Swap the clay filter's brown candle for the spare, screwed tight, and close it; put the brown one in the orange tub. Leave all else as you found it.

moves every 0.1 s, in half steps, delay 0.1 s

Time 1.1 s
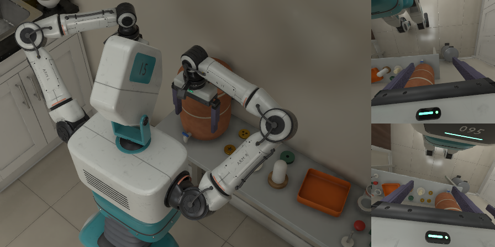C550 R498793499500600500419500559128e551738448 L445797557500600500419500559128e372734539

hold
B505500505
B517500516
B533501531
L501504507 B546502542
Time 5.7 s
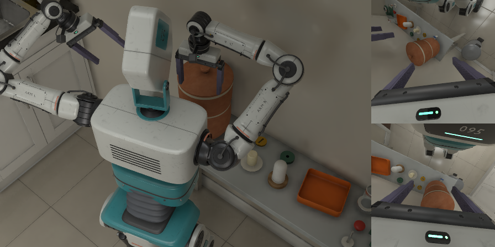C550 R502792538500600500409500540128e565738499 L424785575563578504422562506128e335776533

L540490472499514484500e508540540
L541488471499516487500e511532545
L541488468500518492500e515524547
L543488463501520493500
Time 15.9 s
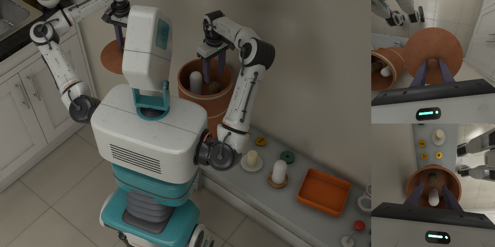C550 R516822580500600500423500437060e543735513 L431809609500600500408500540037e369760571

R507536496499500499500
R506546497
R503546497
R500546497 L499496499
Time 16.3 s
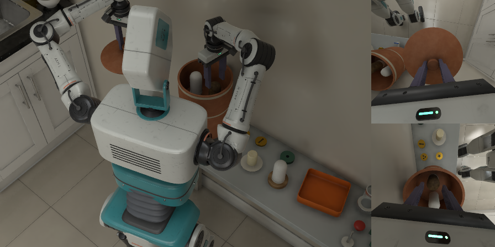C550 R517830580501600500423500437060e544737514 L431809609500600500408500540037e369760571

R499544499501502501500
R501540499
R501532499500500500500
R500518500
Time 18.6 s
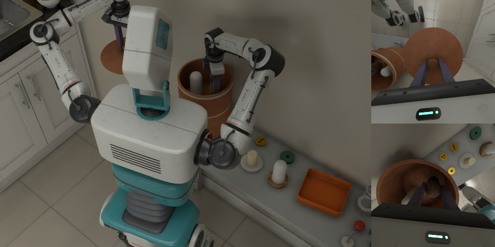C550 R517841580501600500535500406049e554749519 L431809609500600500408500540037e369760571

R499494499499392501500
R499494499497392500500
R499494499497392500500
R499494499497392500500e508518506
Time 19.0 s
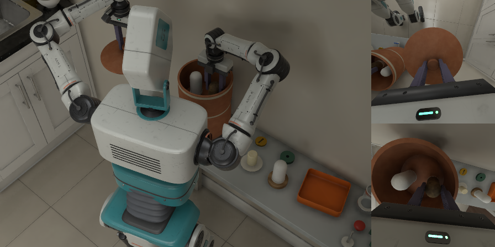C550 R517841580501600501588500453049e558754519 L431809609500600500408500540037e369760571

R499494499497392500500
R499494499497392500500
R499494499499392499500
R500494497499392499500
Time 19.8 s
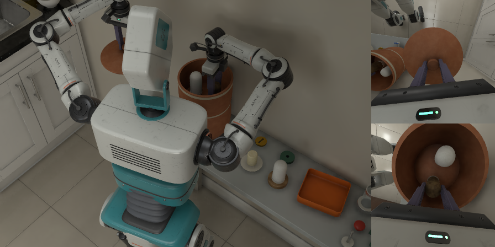C550 R517840580500600500540500592049e563763521 L431809609500600500408500540037e369760571

R500494500500392500500
R500494500499392499500
R500494500499392499500
R500494500499392499500
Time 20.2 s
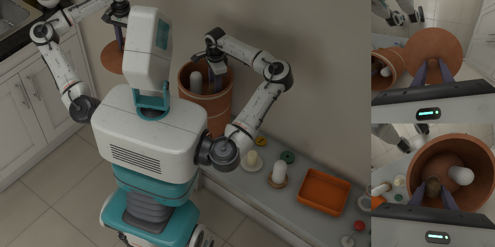C550 R517840580500600500450500587049e564767521 L431809609500600500408500540037e369760571

R499494499499392499500
R499494499499392499500e500508503
R499494499499392499500
R499494499499392499500
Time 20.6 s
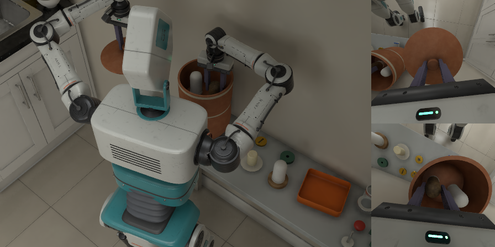C550 R517840580500600500405500532049e565770522 L431809609500600500408500540037e369760571

R499494499499416499500
R499494499499460499500
hold
hold
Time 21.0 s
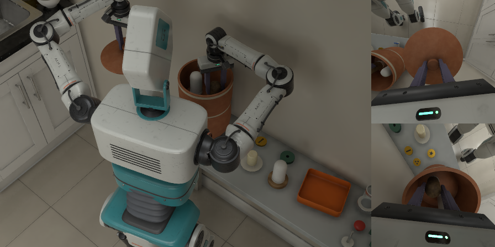C550 R517840580500600500403500475049e566772522 L431809609500600500408500540037e369760571

R497494500499500499511
hold
hold
hold
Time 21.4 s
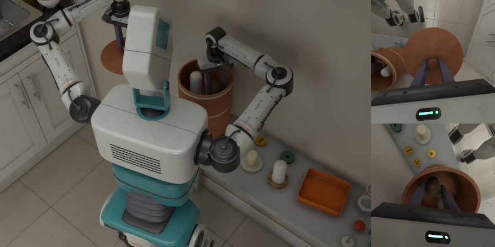C550 R517840580500600500403500474052e565772522 L431809609500600500408500540037e369760571

hold
hold
R501502496500508500500
R500502497500544500500e500492497
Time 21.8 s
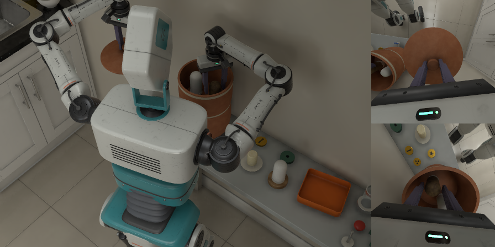C550 R517839580500600500403500475060e565772522 L431809609500600500408500540037e369760571

R501500499500584500500
R500498500500600500500
R501500499500604500500e497484497
R501500499500604500500
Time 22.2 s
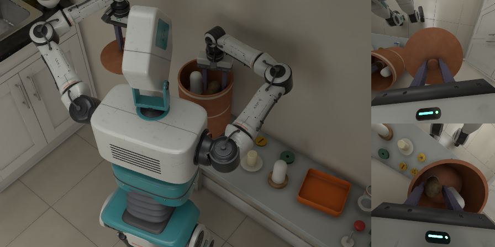C550 R517840580500600500407500536060e565770522 L431809609500600500408500540037e369760571

R500500500501604499500
R499500499500604500500
R499500499500604500500
R500498500501604499500e496482496
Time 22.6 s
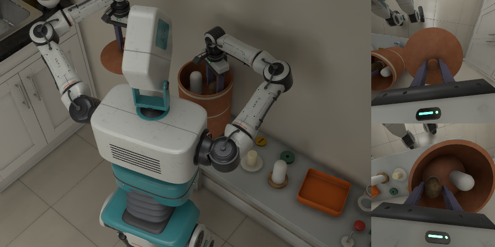C550 R517840580500600499461501592060e564767522 L431809609500600500408500540037e369760571

R501498499501604499500
R500500497501604501500
R500500500501604501500e493480496
R500500500500604500500
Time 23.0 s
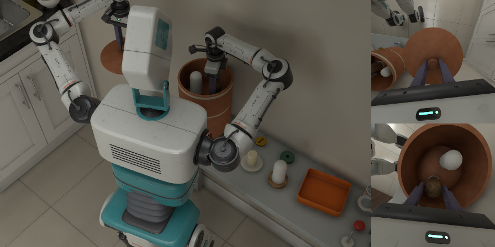C550 R517840580500600500548500588060e562762521 L431809609500600500408500540037e369760571

R499500499500604500500
R501500499501604499500
R501498499501604499500
R500500500500604500500e489478497
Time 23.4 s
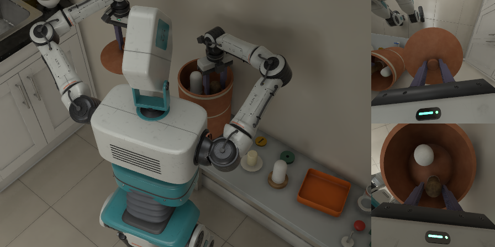C550 R517840580501600500593499537060e561759520 L431809609500600500408500540037e369760571

R500500500500604500500
R499500499500604500500
R499500499501604499500
R501500499501604499500
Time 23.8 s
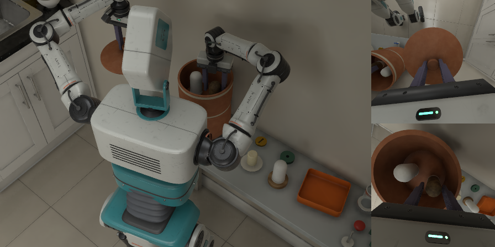C550 R517840580500600499591500459060e558755520 L431809609500600500408500540037e369760571

R501498499500604500500e482474496
R501498499500604500500
R500498500501604499500
R499500499501604499500
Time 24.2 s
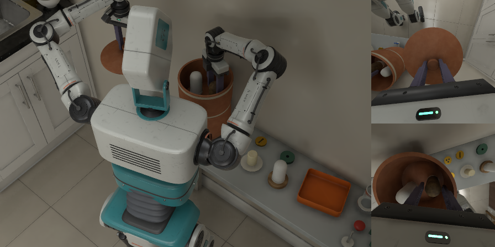C550 R517840580500600500525500403060e553748519 L431809609500600500408500540037e369760571

R501500499500604500500
R501500499500604500500
R500500500500596500500
R499500499500560500500
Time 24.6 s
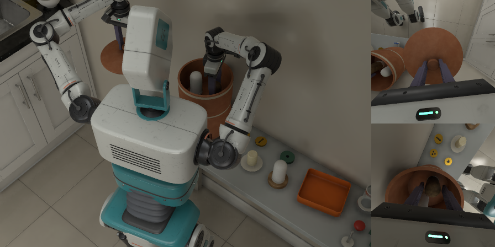C550 R517840580500600500457500410060e550745518 L431809609500600500408500540037e369760571

hold
R501500499500502500500
hold
R501500499500500500460
R500500500500500500460
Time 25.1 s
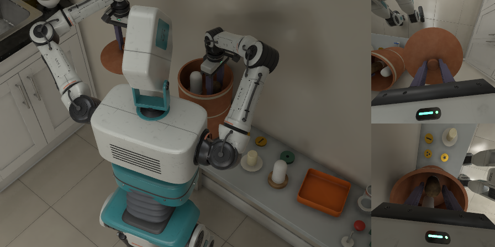C550 R517840580500600500442500419060e548743518 L431809609500600500408500540037e369760571

R500500500500500500460
R499498499500500500460
R499498496500500500490
R499498496500500500490
R499498496500492500490
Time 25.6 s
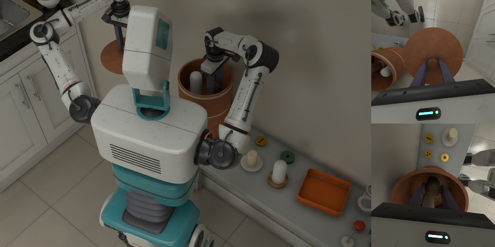C550 R517840580500600500442500419049e548743518 L431809609500600500408500540037e369760571

R497498497500454500500
R497498497500414500500
R497496497500396500500e520518503
R497496497499394501500
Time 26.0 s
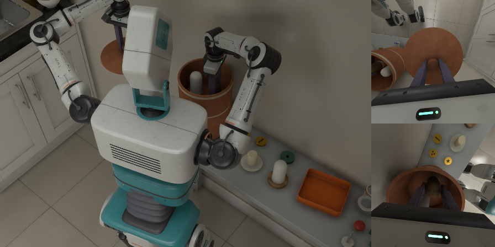C550 R517840580501600500481500402049e551746519 L431809609500600500408500540037e369760571

R499496499499394501500
R499494499499392501500
R499494499499392501500
R499494499499394501500
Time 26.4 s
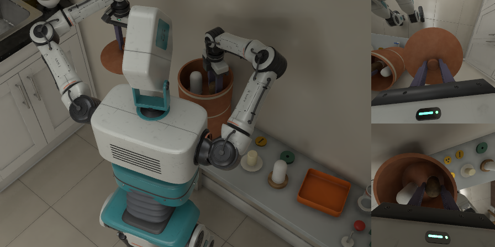C550 R517840580501600500559500419049e557752519 L431809609500600500408500540037e369760571

R499494499499394501500
R499494499497394500500e508516503
R499494499497394500500
R499494499499394499500
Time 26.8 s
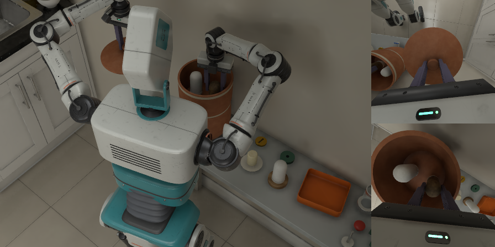C550 R517840580500600500597500477049e559755520 L431809609500600500408500540037e369760571

R499494499500394500500
R499494499500394500500
R497494497500396500500
R497494497500396500500e504514504
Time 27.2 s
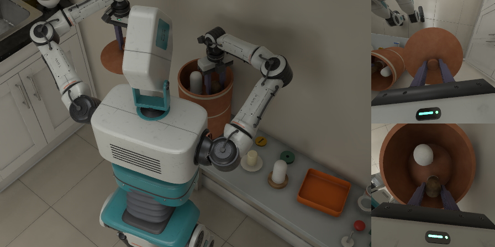C550 R517840580500600500584500555049e562760520 L431809609500600500408500540037e369760571

R497494497497394500500
R497494497499394499500
R497494497499394501500e503510503
R497494497499394501500
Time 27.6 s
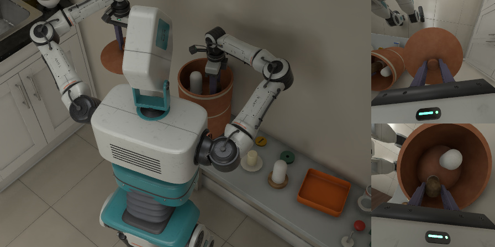C550 R517840580501600500519500598049e563764521 L431809609500600500408500540037e369760571

R497494497497394500500
R497494497497394500500
R499494499497394500500
R499494499497394500500e500510503
